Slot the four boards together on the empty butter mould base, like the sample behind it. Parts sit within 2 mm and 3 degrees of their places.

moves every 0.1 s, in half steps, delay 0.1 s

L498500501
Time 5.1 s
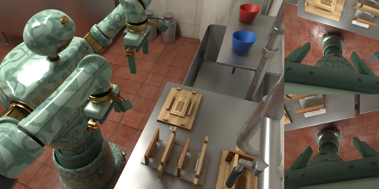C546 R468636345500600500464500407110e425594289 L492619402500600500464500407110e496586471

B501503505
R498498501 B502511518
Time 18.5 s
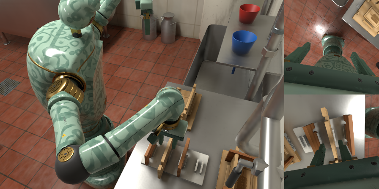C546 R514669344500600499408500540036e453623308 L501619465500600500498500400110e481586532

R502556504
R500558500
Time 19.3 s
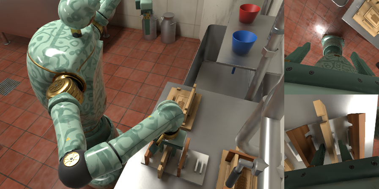C546 R514682345500600499408500539036e453627307 L501619465500600500498500400110e481586532

hold
hold
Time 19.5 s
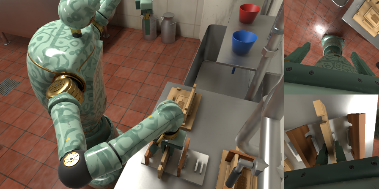C546 R514682345500600499408500539010e453627307 L501619465500600500498500400110e481586532

R500498500
hold
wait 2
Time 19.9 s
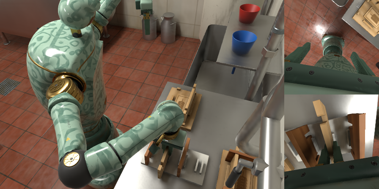C546 R514682345500600499408500539010e453627307 L501619465500600500498500400110e481586532

hold
hold
R498496502
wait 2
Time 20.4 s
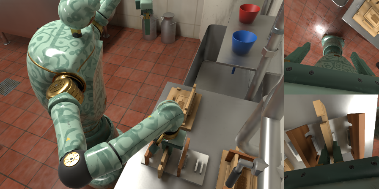C546 R514682345500600499408500539010e453627307 L501619465500600500498500400110e481586532

hold
R500472500
R500446508
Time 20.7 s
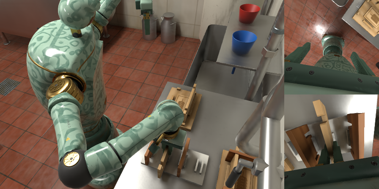C546 R514681345500600499408500539010e453627307 L501619465500600500498500400110e481586532

R504436538
R509444570
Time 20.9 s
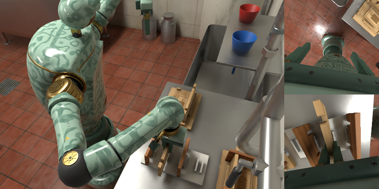C546 R514674346500600499408500539010e455624308 L501619465500600500498500400110e481586532

R516460591
R517478601
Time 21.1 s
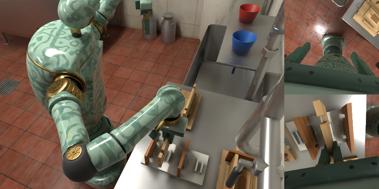C546 R516669355500600499408501539010e462621312 L501619465500600500498500400110e481586532

R517490603
R517494605
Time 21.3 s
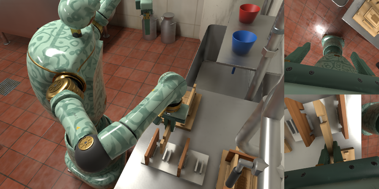C546 R518667366500600499408500539010e470619317 L501619465500600500498500400110e481586532

R517498607e567482563
R517500607e563484567
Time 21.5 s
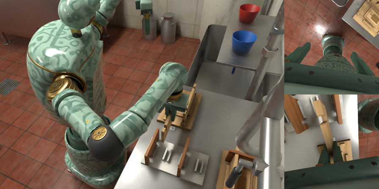C546 R520666377500600499408500539010e477617324 L501619465500600500498500400110e481586532

R517502605e563498573
R517504603e557500575
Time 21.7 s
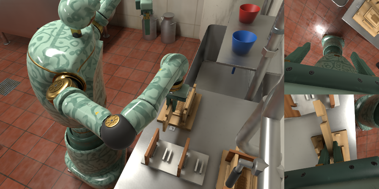C546 R522667389500600498408500539010e484617332 L501619465500600500498500400110e481586532

R516510597e551504576
R514516581
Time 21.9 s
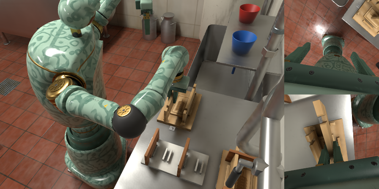C546 R524667400500600498408500539010e490616340 L501619465500600500498500400110e481586532

R508524550
R503526518
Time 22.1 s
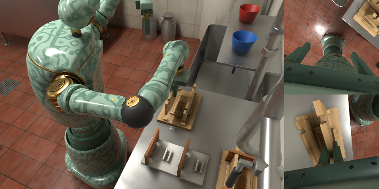C546 R526669408500600499408500539010e493618345 L501619466500600500498500400110e481586532

R500518502
hold
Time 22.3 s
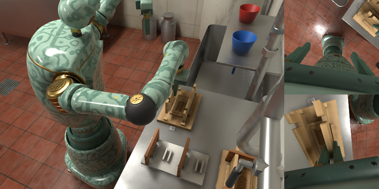C546 R526672409500600499408500539010e493619345 L501619465500600500498500400110e481586532

hold
hold
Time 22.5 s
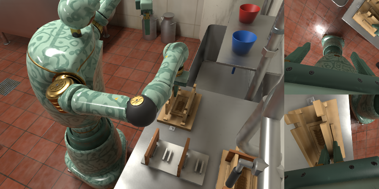C546 R526673409500600499408501539010e493619345 L501619465500600500498500400110e481586532

R498510498496502502500
R498522498492502504500
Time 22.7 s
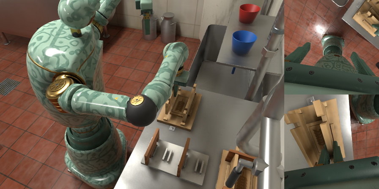C546 R526673409500600499408501539010e494620346 L501619465500600500498500400110e481586532

R500524500
R500516502
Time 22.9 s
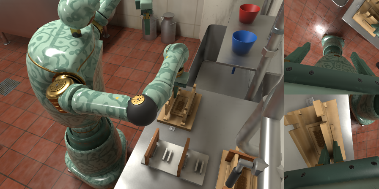C546 R526675409498600496408500540010e494620347 L501619465500600500498500400110e481586532

R500510502
R500508502
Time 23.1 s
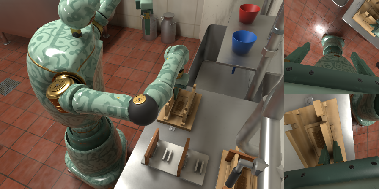C546 R526677409498600496408500540010e495621347 L501619465500600500498500400110e481586532

R500514500504500498500
R498518498508500498500
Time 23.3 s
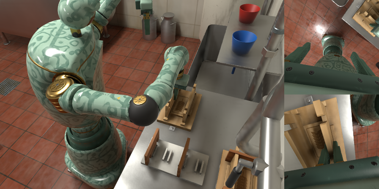C546 R526678409498600496408500540010e495622347 L501619465500600500498500400110e481586532

R498512498506500498500
hold
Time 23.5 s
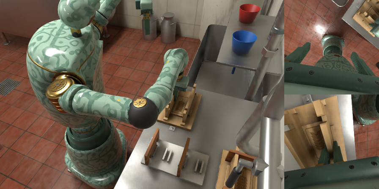C546 R526680409500600499408500540010e494624345 L501619465500600500498500400110e481586532

R498502500
hold
